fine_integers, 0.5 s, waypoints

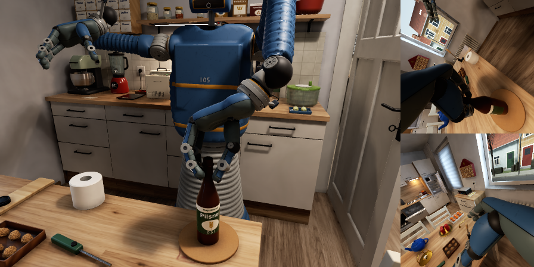R 602 -419 1266, 64 38 -67, 51 -86 0, 154, tips 26 -17 196, 37 167 199, 7 168 200, -22 168 194. L 829 193 979, 44 -4 -90, 6 100 -2, 19, tips 26 -47 197, 37 -96 200, 7 -87 200, -22 -85 194. Camera 1414 344 1293, -91 -27 -32, -28 96 0
60197,-41877,126571,-25965,-7041,-11533,15360,2631,-1732,19637,3711,16702,19851,696,16783,19960,-2207,16841,19372,82929,19336,97904,695,26792,-423,1922,2582,-4652,19744,3713,-9617,19997,666,-8710,19963,-2201,-8535,19384

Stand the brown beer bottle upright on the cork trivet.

60208,-41881,126558,-25969,-7049,-11542,15360,2630,-1731,19637,3712,16701,19851,695,16783,19960,-2208,16840,19372,82965,19328,97849,699,26801,-419,5044,2663,-3105,19745,3717,-10929,19997,664,-10848,19947,-2200,-10470,19279
